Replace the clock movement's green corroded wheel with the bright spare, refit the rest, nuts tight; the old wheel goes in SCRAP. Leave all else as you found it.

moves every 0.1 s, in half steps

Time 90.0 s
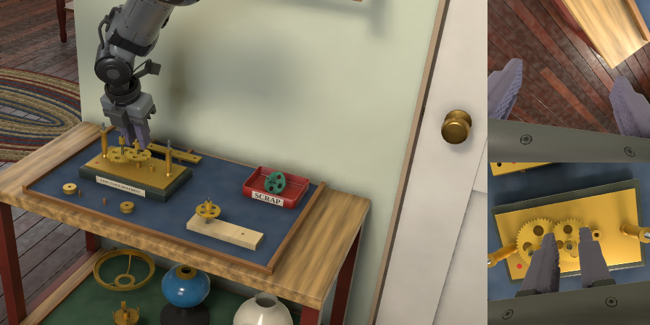C530 R455653541514594531591500459024e480544467 L372627571514599493530489405094e293546590

R518446484500504500500
R533456464500510500500
R553474441498516501500
R568490425498522501500
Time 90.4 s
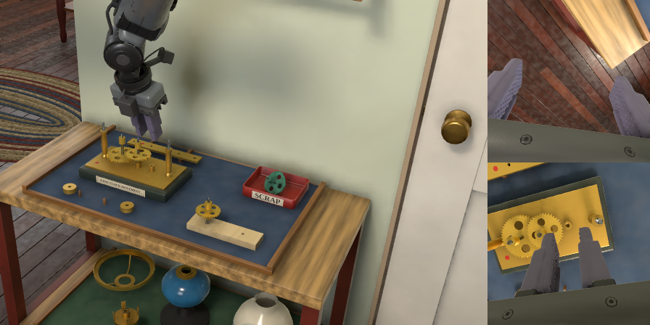C530 R464645532516594529587500451024e481536457 L372627571514599493530489405094e293546590

R575500420500524500500
R573508418500524500500
R573514418500524500500
R575518420500522500500
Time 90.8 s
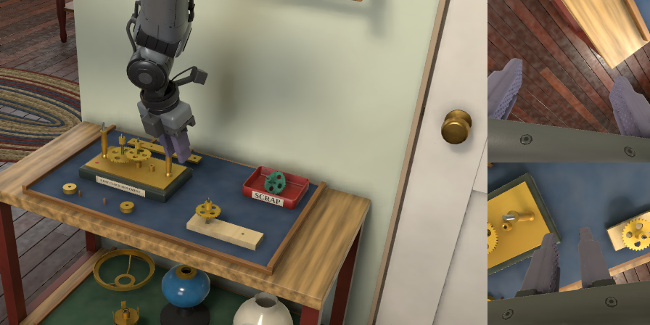C530 R480647514521594526577500436024e479528445 L372627571514599493530489405094e293546590

R573520421500522500500
R570520426500522500500
R555518440500516500500
R537514459502512499500
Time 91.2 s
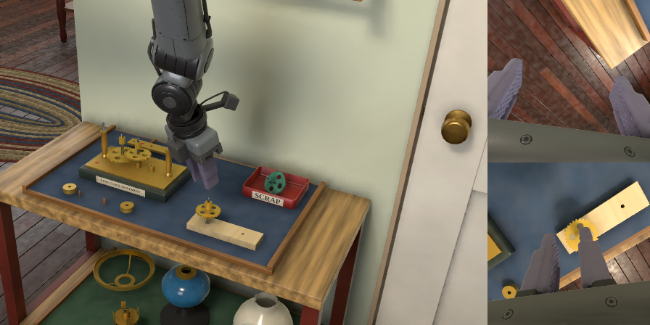C530 R493651500524594523568500427024e478523440 L372627571514599493530489405094e293546590

R520508480
R505504494
hold
hold
R498524501
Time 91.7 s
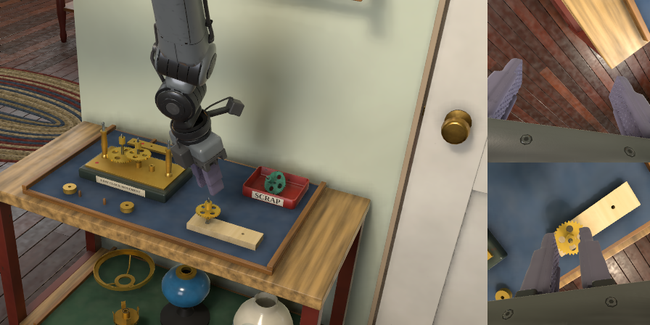C530 R495652498525594523566501425024e478523439 L372627571514599493530489405094e293546590

R498546501
R497552502
R498544501
R500526500
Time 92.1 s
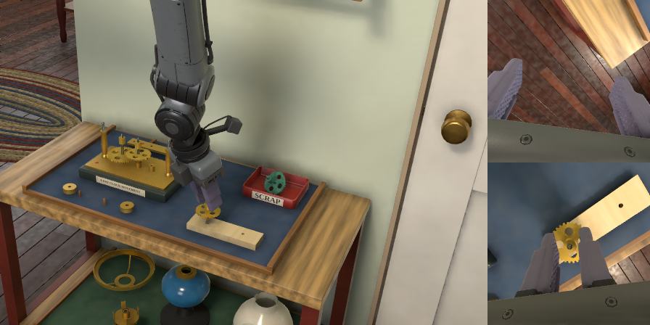C530 R495662498525594523566501425024e479530444 L372627571514599493530489405094e293546590

hold
hold
hold
R500500500499500498476
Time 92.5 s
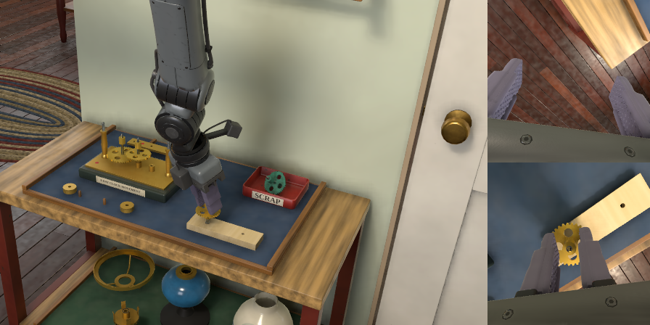C530 R495663498525594523566500425024e479531445 L372627571514599493530489405094e293545590

hold
hold
hold
hold
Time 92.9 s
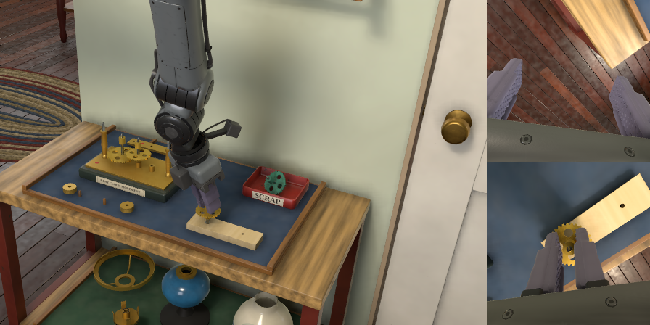C530 R495663498526594522566500425013e479531445 L372627571514599493530489405094e293546590

hold
hold
hold
R500490500
R498470501
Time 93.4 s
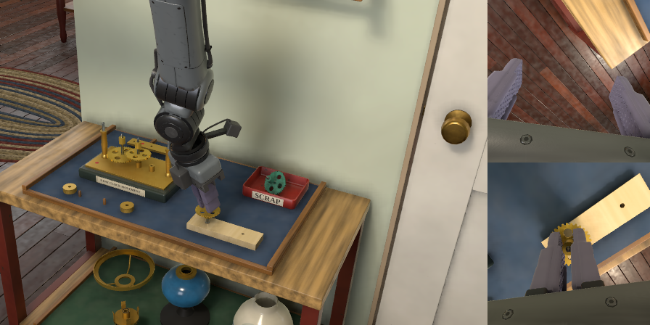C530 R495663498526594522566500425012e479530445 L372627571514599493530489405094e293546590

R490454513498496501500
R473448534500490503500
R459448552501484502500
R449452562500480500500
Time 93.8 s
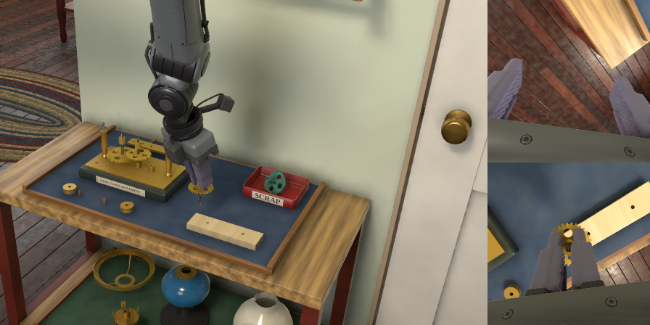C530 R489652504524594524571500429012e478525442 L372627571514599493530489405094e293546590

R444458571498478501500
R440464576498478501500
R439470578500478500500
R439476578500476500500
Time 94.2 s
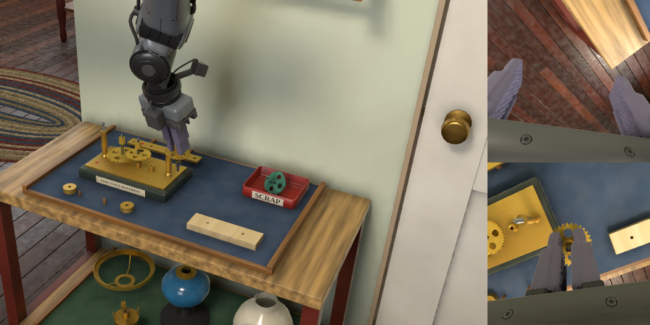C530 R477644520519594527582500442012e480528446 L372627571514599493530489405094e293546590

R439486575500476500500
R440500574502478499500e506532561
R451518558502482499500e505528556
R472534539503488500500e499530544
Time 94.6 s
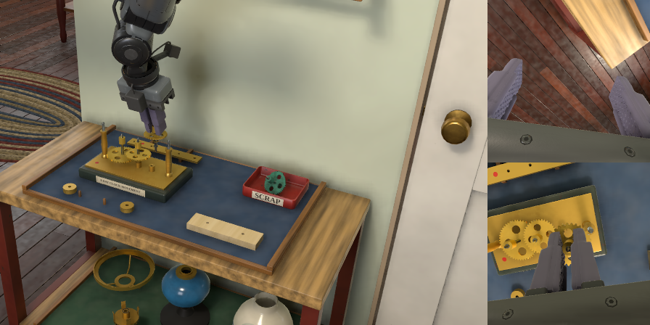C530 R464643536515594530590499457012e481535458 L372627571514599493530489405094e293546590

R487546515501494502500e495532524
R495542504500498500500e496524518
R497528500
R501510502
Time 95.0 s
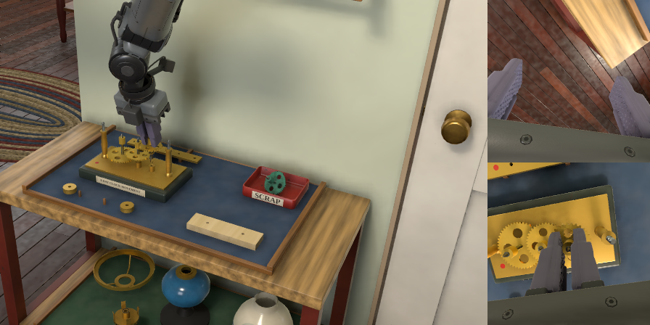C530 R462652538514594531591500459012e480540462 L372628571514599493530489405094e293546590

hold
hold
R500500500
R500502500
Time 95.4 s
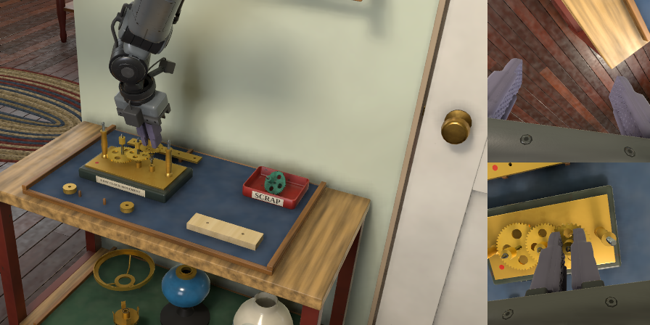C530 R463652538514594531591500459012e480540462 L372627571514599493530489405094e293546590

R500506500
R500510500
R500510500
R500508500
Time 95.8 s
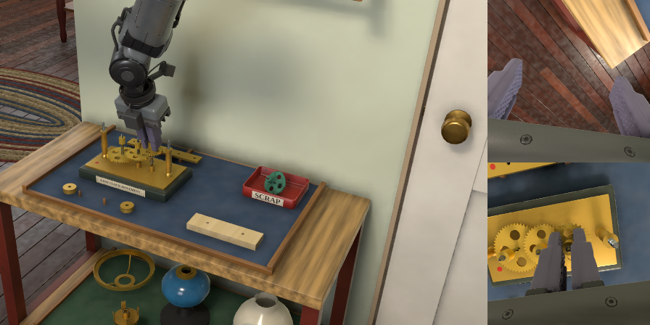C530 R463654538514594531591500459012e480541463 L372627571514599493530489405094e293546590

R500508500
R500510500
R500510500
R499506498
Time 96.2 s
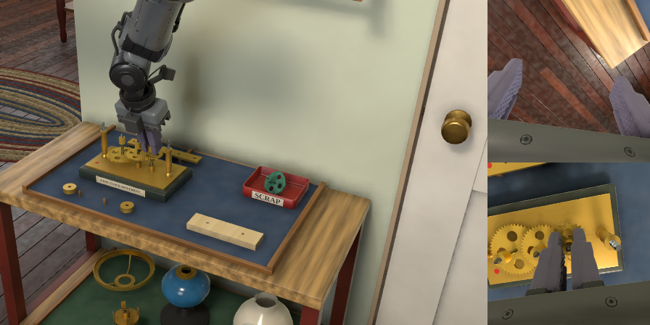C530 R463656538514594531591500459012e480542463 L372627571514599493530489405094e293546590

hold
R500502500
hold
hold
R500500500
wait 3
R500500500500500500513
hold
hold
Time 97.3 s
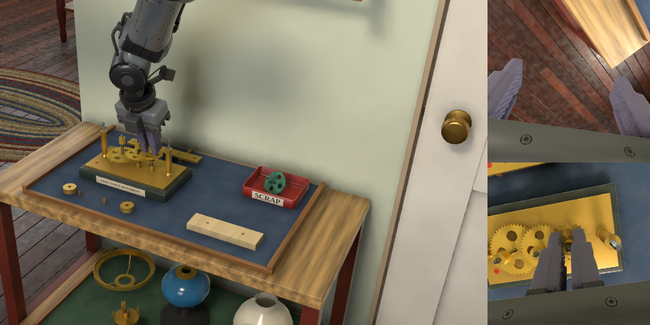C530 R463656538514594531591500459012e480542463 L372627571514599493530489405094e293546590

hold
hold
hold
R500492500
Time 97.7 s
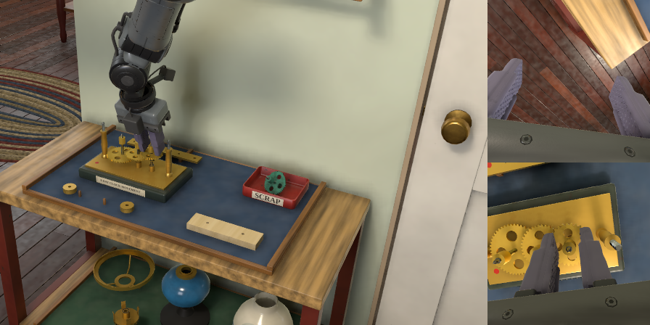C530 R463656538514594531591500459025e480542463 L372627571514599493530489405094e293546590

R500472500
R502456503501504502500
R504456512502516503500
R502470526506532508500
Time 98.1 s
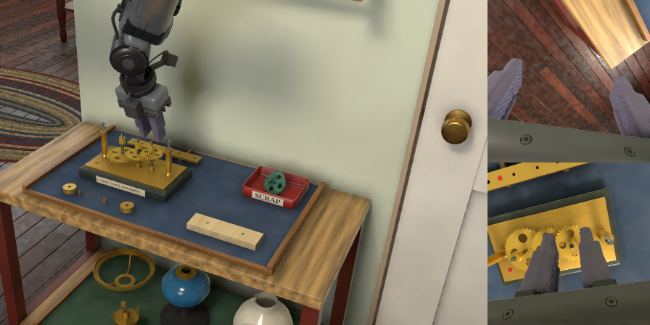C530 R463648540515594531587502452025e481539461 L372627571514599493530489405094e293546590

R503494543507554515500
R507516555507574522500
R506530564505584526500
R506540564501588527500
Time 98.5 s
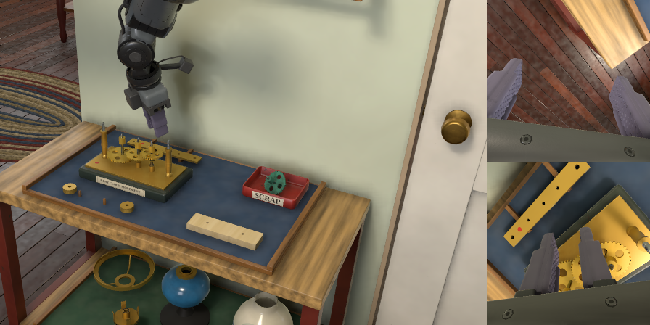C530 R464652552515595527547517413025e479545471 L372627571514599493530489405094e293546590

R505546562494588528500
R504550558488588530500e465548595
R504550555482584529500
R502544549480574523500
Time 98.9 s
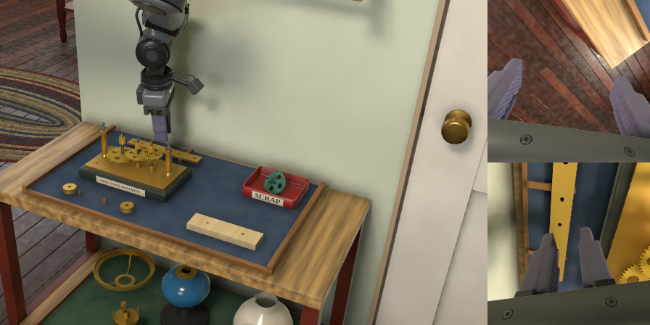C530 R465663565505599509482510402025e472556491 L372627571514599493530489405094e293546590

R500536533479556516500
R499526518485536509500
R503512508494518505500
hold
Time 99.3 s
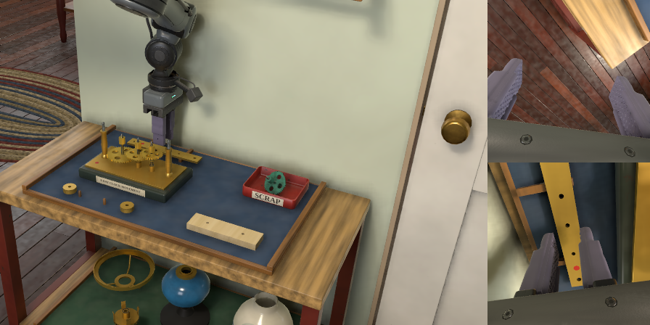C530 R465667568499600500459500409025e463561505 L372627571514599493530489405094e293546590

hold
hold
R500500500499498498513
hold
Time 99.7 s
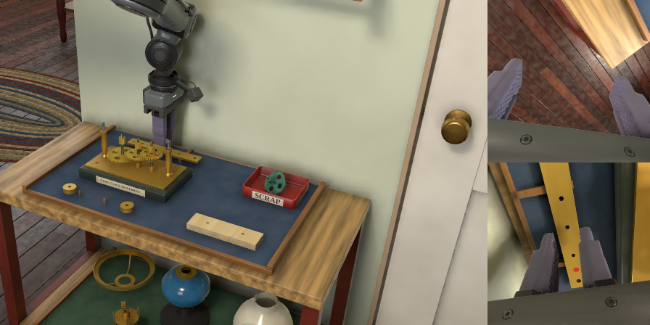C530 R465667568500600500460499409025e463561505 L372627571514599493530489405094e293546590

hold
hold
hold
hold
R500506500
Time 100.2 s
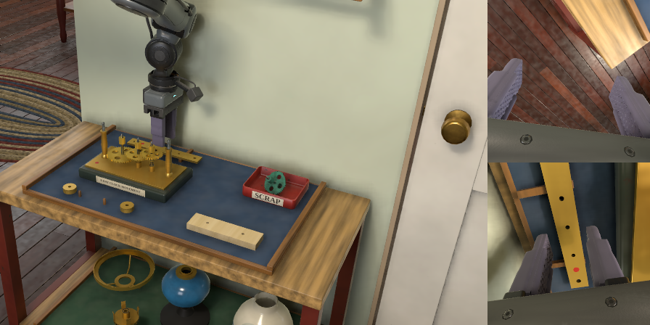C530 R465667568500600499460499408038e463561505 L372627571514599493530489405094e293546590

R502522499
R502534499
R500536500
R500528500502500499500
